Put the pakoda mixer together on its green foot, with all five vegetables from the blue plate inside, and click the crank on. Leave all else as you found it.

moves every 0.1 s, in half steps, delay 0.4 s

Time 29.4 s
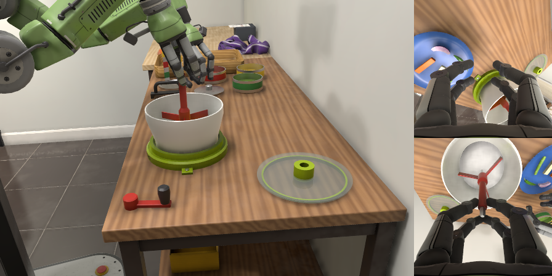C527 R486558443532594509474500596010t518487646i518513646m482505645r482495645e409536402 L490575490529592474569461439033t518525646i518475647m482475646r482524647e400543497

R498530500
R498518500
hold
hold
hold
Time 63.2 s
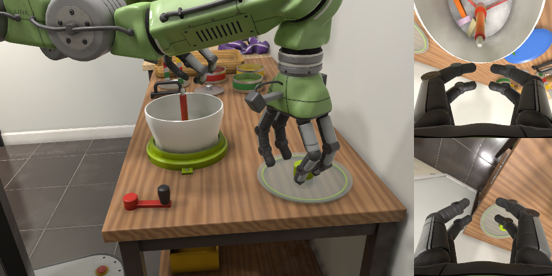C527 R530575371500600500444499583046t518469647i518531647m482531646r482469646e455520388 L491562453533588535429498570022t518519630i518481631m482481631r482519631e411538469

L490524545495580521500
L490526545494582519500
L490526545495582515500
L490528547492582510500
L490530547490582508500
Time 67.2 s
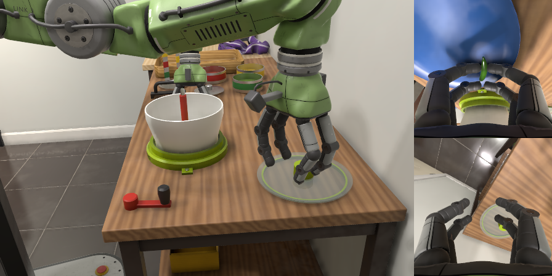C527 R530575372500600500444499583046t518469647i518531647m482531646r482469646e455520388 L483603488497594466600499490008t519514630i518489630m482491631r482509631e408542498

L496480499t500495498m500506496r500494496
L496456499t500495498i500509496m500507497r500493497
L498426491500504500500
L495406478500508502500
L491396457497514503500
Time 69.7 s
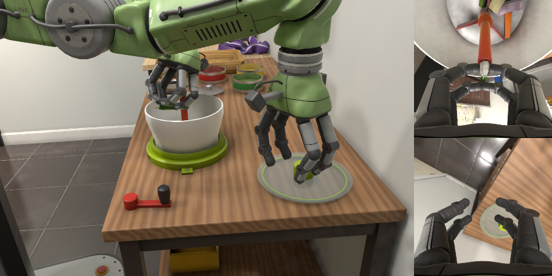C527 R530575372500600500444500583046t518469647i518531647m482531646r482469646e455520388 L473575432466586463575501434006t519512630i518490631m482494630r482506630e421529478

hold
R505496524500496500500 L498500502t500497499i500504498m500503498r500497498
R516496549500490500500 L498502502t500500501i500501500m500501500r500499500
R528498578500484500500 Lt500501500i500499500m500499500r500501500
R536502596500480498500 L497494503t500502500i500498500m500498500r500502500
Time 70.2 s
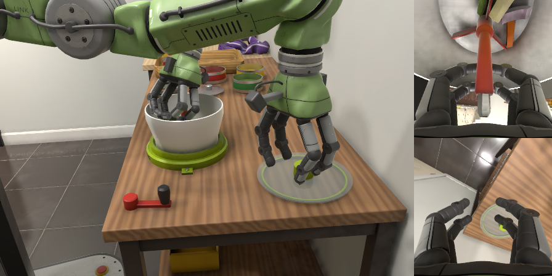C527 R530575371500600500444500583046t518469647i518531647m482531646r482469646e455520388 L473581432466586463575500434006t519512630i518490631m482494630r482506630e420531478

R540504605498478498500 L498468502t500503499i500497499m500498499r500502499
R536510604500480498500 L498438502t500507500i500492500m500490500r500510500
R531518591500482498500 L498416502i500492500m500489501r500511501
R523526571500486498500 L496410501t500503500m500491501
R513532542500490498500 L496418499
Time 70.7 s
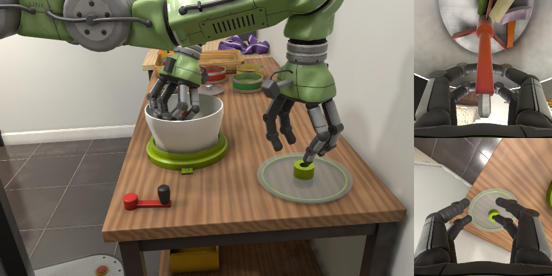C527 R537575388500600500434500575046t518469647i518531647m482531646r482469646e459518393 L473581432466587463575501434009t519514630i518489631m482492630r482508630e420532478

R502534517 L496438499m500498500r500502500
R498522502e502510500 L498464500e506462499
Re502500498 Le504480499
hold
hold
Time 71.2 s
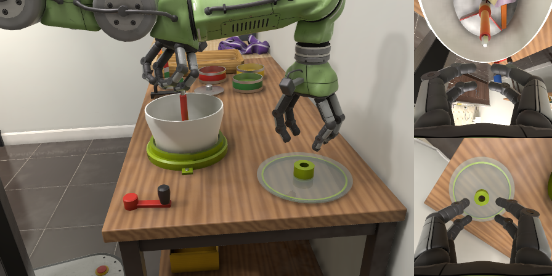C527 R544582406500600500425500566046t518469647i518531647m482531646r482469646e466517402 L473561432467587463575500434022t519520630i518481631m482482631r482518631e421522478

R497518497
R496538491
R496548491
R497546493
R496540499500502500500
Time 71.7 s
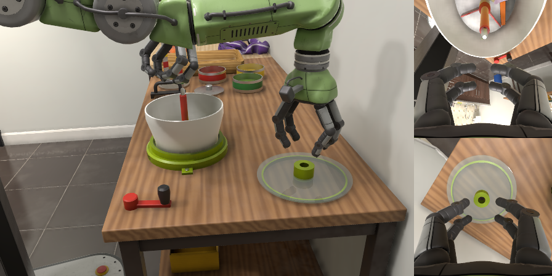C527 R544584406501600500425500566046t518469647i518531647m482531646r482469646e466518402 L473558432467587463575500434023t519519630i518481631m482481631r482519631e421518478

R498532502
R498518502
hold
hold
R496496501
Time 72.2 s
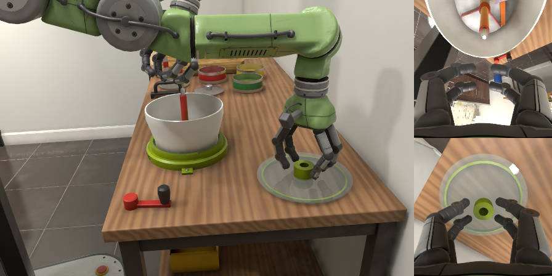C527 R544596404500600500426500567046t518469647i518531647m482531646r482469646e467521401 L473558432467587463575500434023t519519630i518481631m482481631r482519631e421518478

Rt500503500i500497500m500498500r500502500 L498498502502498500500t500502501i500497500m500497500r500503500
Rt500505500i500495500m500496500r500504500 L501498504509484504500t500508501i500492500m500492500r500508500
Rt500505500i500495500m500496500r500504500 L507498506519468508500t500509501i500491500m500491500r500509500
Rt500505500i500495500m500496500r500504500 L511498506526450510500
Rt500505500i500495500m500496500r500504500 L515498507532436511500t500503500
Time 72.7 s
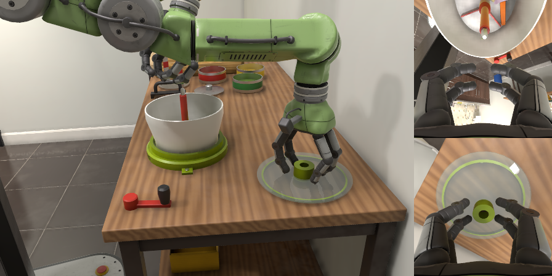C527 R544598404500600500426500567046t518469647i518531647m482531646r482469646e468521402 L473558432467587463575501434023t519519630i518481631m482481631r482519631e421518478

Rt500505500i500495500m500496500r500504500 L515498507534428512500
Rt500505500i500495500m500496500r500504500 L517498508535428510500
Rt500505500i500495500m500496500r500504500 L517498508533426509500
Rt500505500i500495500m500496500r500504500 L517498508531424507500
Rt500505500i500498500m500496500r500504500 L517498508530424504500
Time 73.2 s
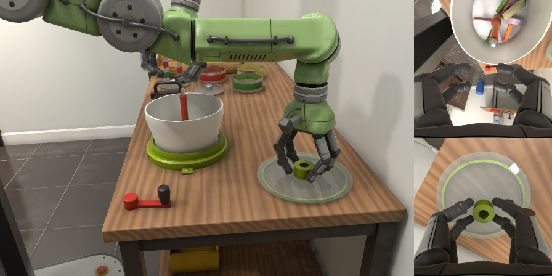C527 R544598404500600500426500567032t518476647i518524647m482526646r482474646e467521402 L476558433472590468592516464041t519529631i518472631m482472631r482528631e422519477

Rt500499500i500501500m500496501r500504501 L516498510528422502500
Rm500501500r500504500 L516498510526422502500
Rt500505499i500493498m500495499r500504499 L517498508525422499500
Rt500510497i500487496m500489496r500510496 L517498508521422496500
Rt500510496i500486495m500487495r500511495 L517500508520420494500
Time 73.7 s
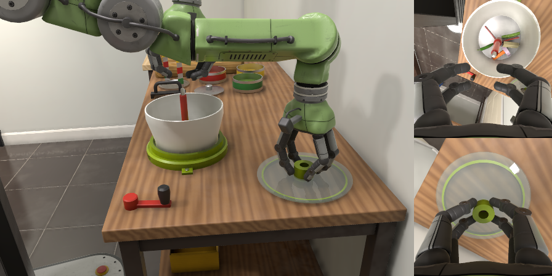C527 R544598404500600500426500567021t518482647i518519647m482521646r482480646e467521402 L481558435482596480591524534041t519529631i518472631m482471631r482528631e423520474

Rt500510496i500485495m500486495r500513495 L515498507518424494500
L513498507516430493500
L509498506512446492500
R496494501t500510496m500486495 L505498505508462493500
R496478501i500485494r500513495 L502498502503482497500
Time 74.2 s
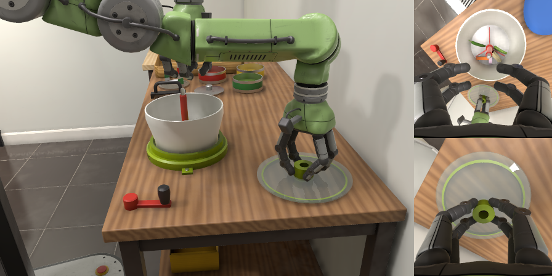C527 R544598404500600500426500567017t519484646i518518646m482519646r482483646e467521402 L488558438494600493539508592041t519529631i518472631m482471631r482528631e424522471

R498458502t499511496 L500498502500494498500
R500432500i500484494m500486495
R498416502t499512495i500483493m500485494r500515494
R498408502t499513494i500481492m500483493r500516493
R496412501m500482493r500517493
